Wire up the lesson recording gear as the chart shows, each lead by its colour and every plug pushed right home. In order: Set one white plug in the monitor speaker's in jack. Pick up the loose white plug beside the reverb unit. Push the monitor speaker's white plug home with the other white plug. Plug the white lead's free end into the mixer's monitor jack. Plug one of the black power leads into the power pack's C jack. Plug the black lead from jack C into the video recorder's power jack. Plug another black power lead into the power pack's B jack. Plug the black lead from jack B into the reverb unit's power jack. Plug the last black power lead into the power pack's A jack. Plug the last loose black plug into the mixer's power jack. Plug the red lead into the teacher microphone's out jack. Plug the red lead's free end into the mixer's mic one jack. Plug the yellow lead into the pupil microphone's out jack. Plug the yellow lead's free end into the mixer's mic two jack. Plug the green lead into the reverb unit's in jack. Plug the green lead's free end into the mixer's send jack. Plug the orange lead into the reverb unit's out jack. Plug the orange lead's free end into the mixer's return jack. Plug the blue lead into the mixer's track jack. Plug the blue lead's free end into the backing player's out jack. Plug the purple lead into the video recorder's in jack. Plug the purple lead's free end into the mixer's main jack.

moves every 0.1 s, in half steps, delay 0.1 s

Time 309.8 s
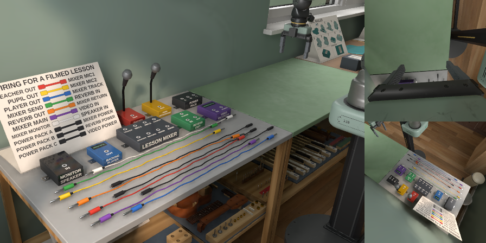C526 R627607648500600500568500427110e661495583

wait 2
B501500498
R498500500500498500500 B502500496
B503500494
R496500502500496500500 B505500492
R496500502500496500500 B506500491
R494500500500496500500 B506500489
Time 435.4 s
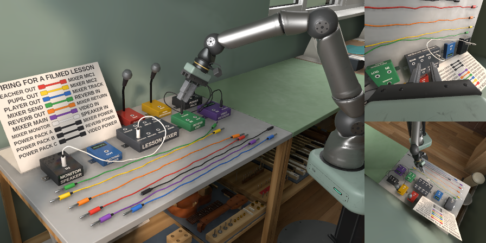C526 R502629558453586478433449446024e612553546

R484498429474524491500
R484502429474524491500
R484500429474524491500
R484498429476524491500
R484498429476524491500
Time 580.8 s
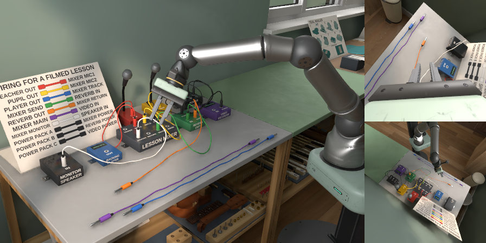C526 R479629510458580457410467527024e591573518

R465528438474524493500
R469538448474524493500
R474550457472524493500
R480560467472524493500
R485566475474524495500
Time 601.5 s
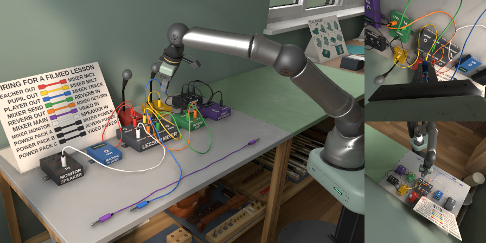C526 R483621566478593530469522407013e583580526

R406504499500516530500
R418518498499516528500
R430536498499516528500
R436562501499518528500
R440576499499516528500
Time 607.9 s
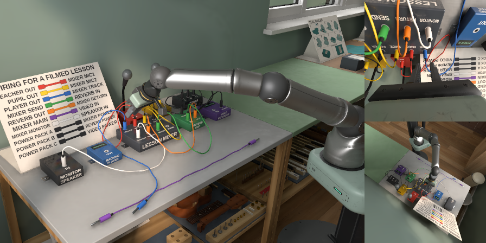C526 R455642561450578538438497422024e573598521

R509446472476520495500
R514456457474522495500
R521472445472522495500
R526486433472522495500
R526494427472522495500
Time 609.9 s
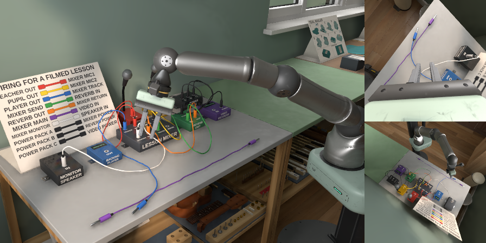C526 R476631488475592471403479515024e581589511

R515536439472520495500
R511548450472520495500
R508554460472522495500
R508560468472522495500e511496485
R503564480474520495500
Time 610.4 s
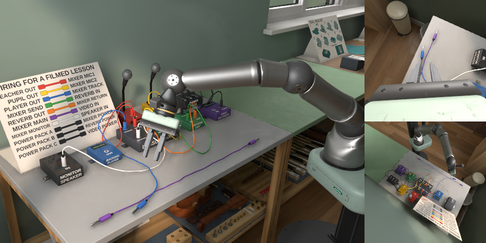C526 R479642475472585454407489536024e586585507

R501564488480518497500
R500564494484512497500
R500554496490506499500
R498538502
R502520500
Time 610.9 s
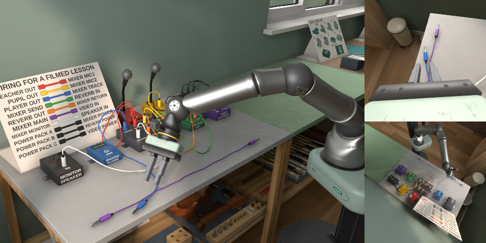C526 R480660471468576444413500550024e585587506

hold
R500500500
hold
hold
R498500498
R493504490
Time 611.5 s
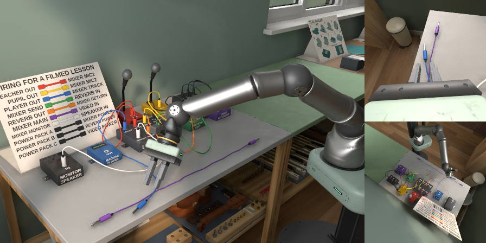C526 R480661471468576444413500550024e585588506

R487508477
R480512465
R476518459
R480524465
R485526477500500500494
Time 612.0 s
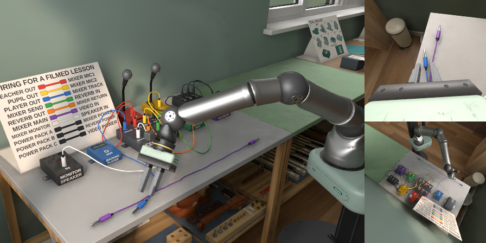C526 R475665463468577444413500550024e581596503

R491524487
R496522494
R500514496
R500512500
R500508500
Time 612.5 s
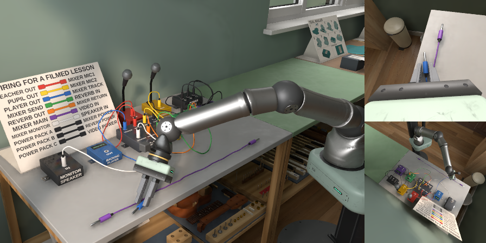C526 R474670461468577444413500550018e579600503

hold
hold
R500504500500500500483
hold
hold
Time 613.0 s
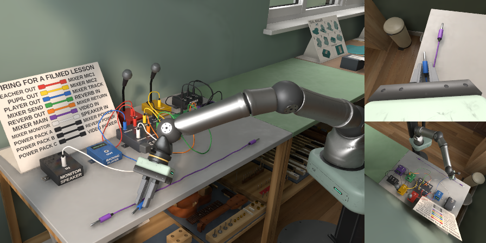C526 R474671461468576444413500550012e579600503

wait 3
R500492500
R500480500502500500500
R500458500508494502500
R500444502514488505500e509492490
R500434504520484507500
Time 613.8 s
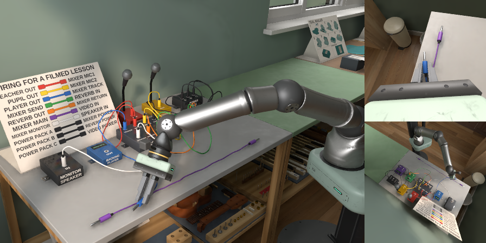C526 R474665461468578446412497547012e580598502

R502434502526480509500
R500432506528478509500
R498432508526478509500
R495436516526478509500
R497436520527478511500
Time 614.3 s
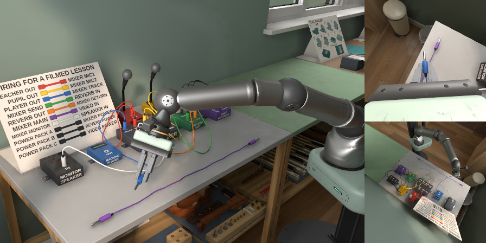C526 R473646463470587460406480526013e580598503

R498438530527478511500
R502440536526478509500
R504444546526478509500
R503450552528478509500
R499456558528478509500
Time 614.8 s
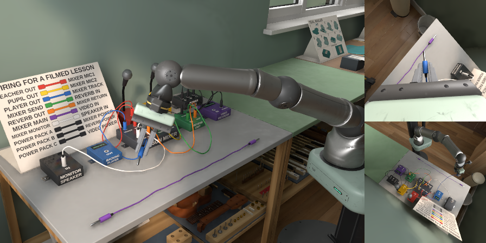C526 R473629473468592476406466499013e578596508

R493466564528478509500
R489474565528478509500
R485480565527478511500
R479486565527478511500
R477490565528478509500
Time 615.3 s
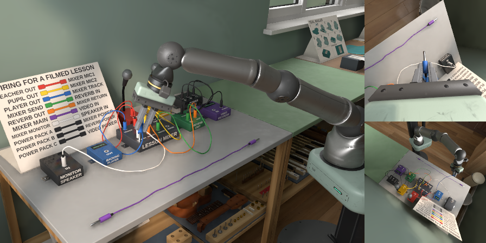C526 R470621490462592493413461469013e578594512

R470498567528478509500
R469496564525478511500
R467496562525478511500
R467498564528478509500
R465500560528478509500
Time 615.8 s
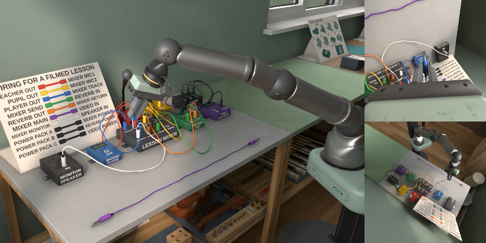C526 R462620508453588506426465442013e575595517

R463502560527478511500
R459508558527478511500
R457516554527478511500
R452532546527478511500
R450542531525478511500
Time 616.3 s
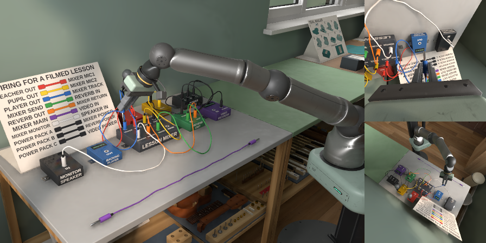C526 R451623524442579517444476420013e572599520

R451556517526478509500e484542493
R454560508527478511500e487542483
R460564500525478511500e495532474
R470566498524480509500e502524470
R484564499520486509500
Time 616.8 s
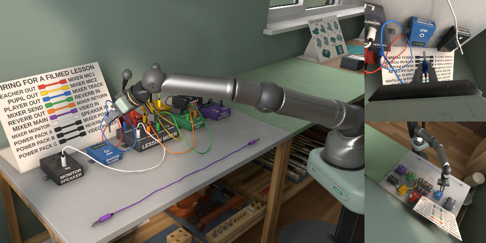C526 R439639528430568522464493407013e570609516

R494560498512490505500
R498544498506494502500
R500530500
R500514500
hold
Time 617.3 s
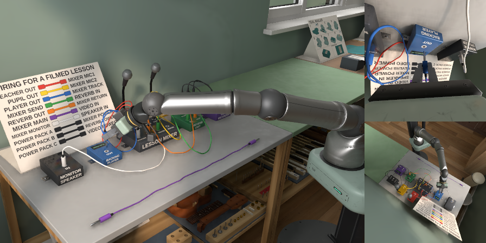C526 R437652527426564522471500404013e571611512

R500500500
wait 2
R500500500
R500504500
R500508500
R500512500
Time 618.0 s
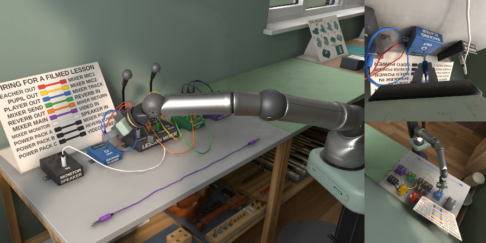C526 R437652527426564522471500404013e571611512

R500512498
R500512498
R500512500
R500512500
R500516500
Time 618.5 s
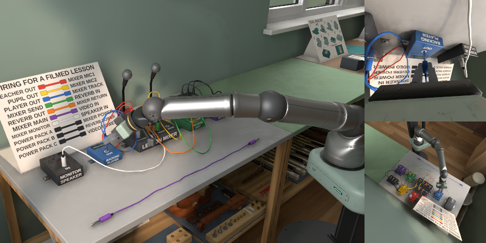C526 R437655527426563522471500404013e571611511

R500522500
R500526500
R500532500
R502534500
R502518502
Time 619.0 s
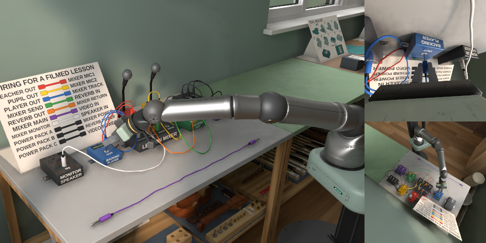C526 R437658527426563523471500404013e570613510

R502516500
R500518500
R500522500
R500528500
R500532500
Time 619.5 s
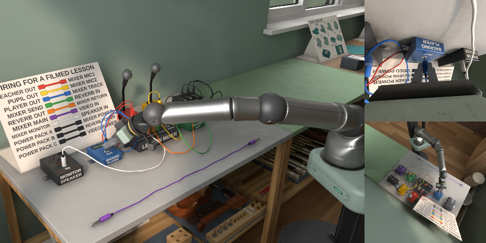C526 R437659527425563523471500404013e571613510

R500536500
R500542500
R500546500
R500498500498500496500
hold
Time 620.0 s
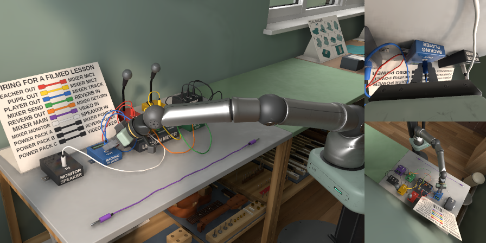C526 R437662527425562523471500404013e570614510

hold
hold
hold
hold
R502494498500500500500
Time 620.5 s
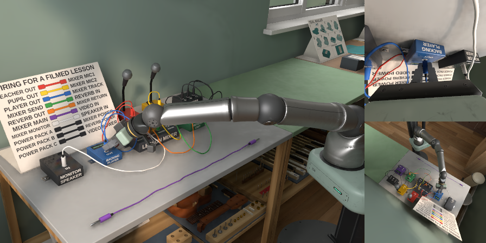C526 R437661527426564522471500404013e570614511

R502498498
R502504498
R502508498
R502514498
R502518500
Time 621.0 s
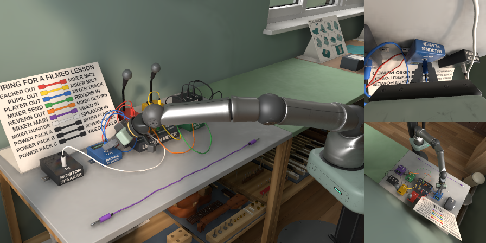C526 R437660527426563523471500404013e570614510

R502524500
R502528500
R502528500
R502528500
R502528500
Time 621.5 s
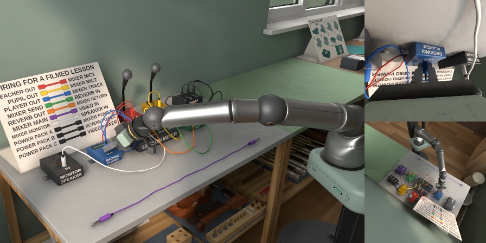C526 R437662527425562523471500404013e570614509

hold
hold
R502518500
R502510500
R502508500
R502508500498500496511
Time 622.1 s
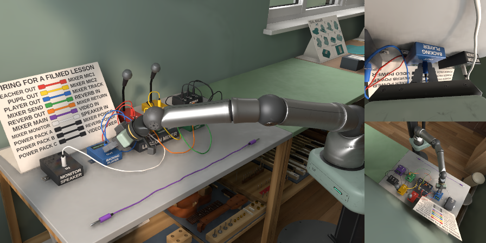C526 R437662527425563523471500404013e570614510

hold
hold
hold
R500502500
R506496496
R516486495
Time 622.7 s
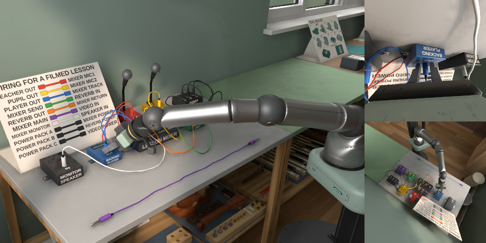C526 R437663527426564522471500404024e571614510

R526470491
R532460492
R531458490
R522466493
R512480499
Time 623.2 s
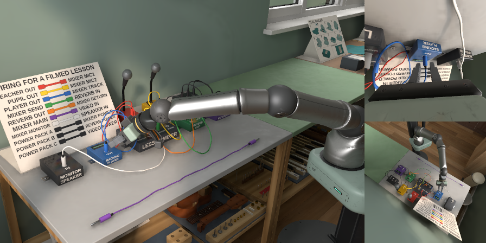C526 R444654525426564522471499404024e577602504

hold
hold
hold
R500488500500500498500
R500470498502500496500
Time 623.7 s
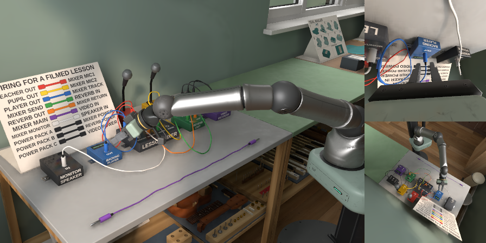C526 R445651525427564522471500404024e578601504

R502446498503496488500
R506432500503492480500
R520424505505488474500
R536432504508486470500
R558448511508486468500
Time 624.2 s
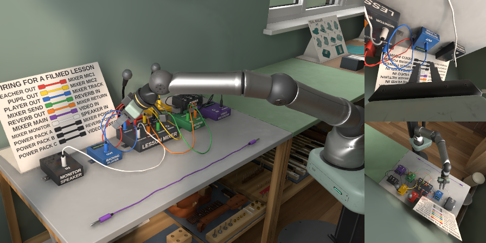C526 R450634525438576520480509403024e576596513

R575468516506486466500
R587482517506486466500e536446492
R595496519508488466500e543446484
R597504517508488466500e545450488
R597504519506486466500e540454494
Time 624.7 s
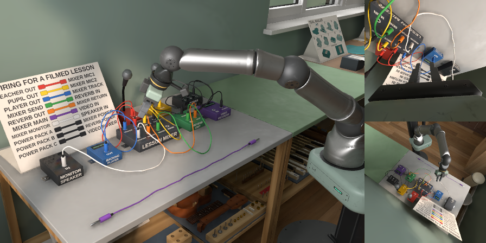C526 R473629530462590519497520402024e586581512

R597504519508486466500
R599504521508486466500
R599504519508486466500
R599502521508488466500
R597502519508488466500
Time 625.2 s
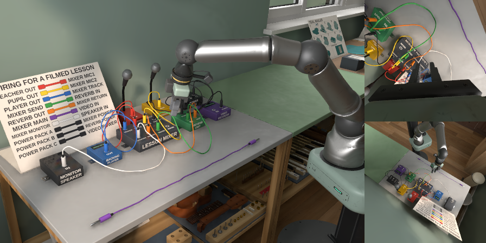C526 R500629536487597523517525405024e597569512

R597502521508486464500
R599502521508486464500e532478496
R599502523508486466500e534478496
R599500521508486466500e534476498
R599500521508488466500
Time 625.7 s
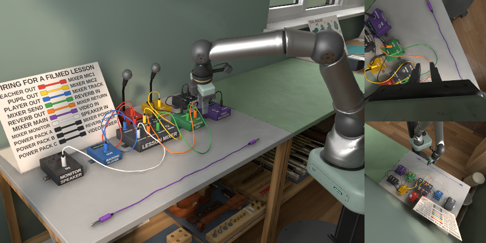C526 R527629542514594530537523410024e607562512

R597502521508488466500
R595506523508486466500
R593516521508486464500
R589526521508486464500
R577544518508486466500
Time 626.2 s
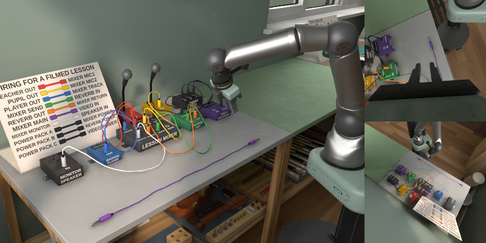C526 R552632548538584540555515417024e616557513

R565558515508486466500e491514478
R549570513508486466500e472530466
R534576510508488470500e458540464
R520580507505490476500e452546467
R510578503503492482500
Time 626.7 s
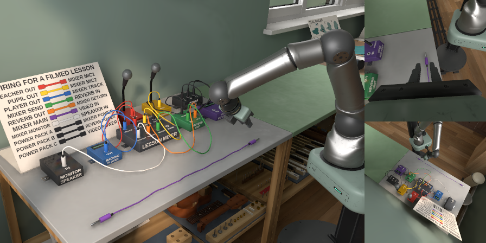C526 R564651552554567551567503426024e608565505

R504560500503496490500
R502538500
R500518500500500500500
hold
hold
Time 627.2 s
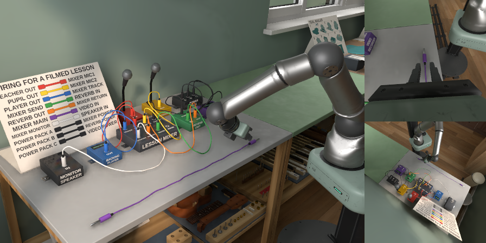C526 R565661552556564552568500427024e603570502

hold
hold
R508502508
R517506519
R527512527
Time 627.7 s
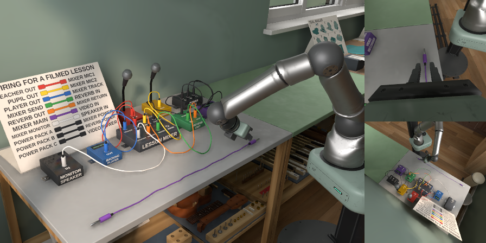C526 R566661554556564552568500427024e603569503

R530518532
R528522530498500500500
R521526521
R513526513
R506524506
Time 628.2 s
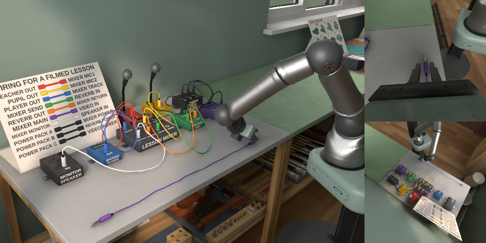C526 R573668561556564552568500427024e602569504

R502518502
R502514500
hold
hold
R500500500500500500476
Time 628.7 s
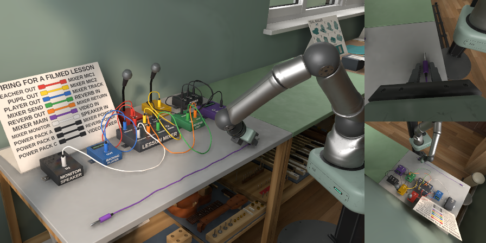C526 R573671561556564552568500427024e601571504

hold
hold
hold
hold
hold
R500490500
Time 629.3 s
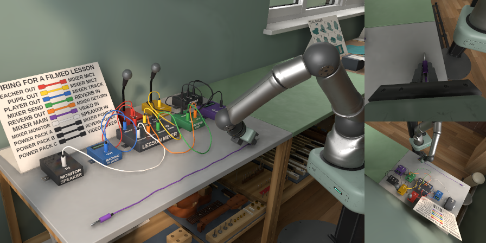C526 R573671561556564552568500427013e601571504

R500474500500502504500e516486501
R498452500497506510500
R498436498497510518500
R498428498497514524500
R496424498497516528500
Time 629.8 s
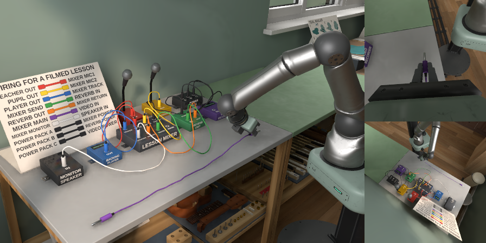C526 R573659561552571548564505423013e608563507

R492424504494518532500
R491424510494518532500
R489426515494516532500
R485430523494516532500
R480436533494518532500
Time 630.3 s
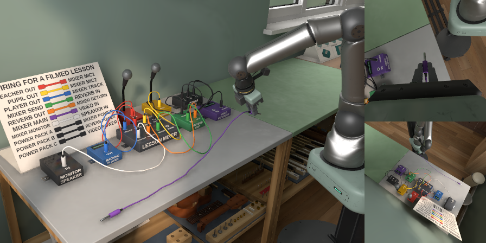C526 R570636564532588535545518413013e631547526

R476440543494518532500
R473448553496518532500
R469458560496518532500
R467470564494516532500
R464478568494516532500
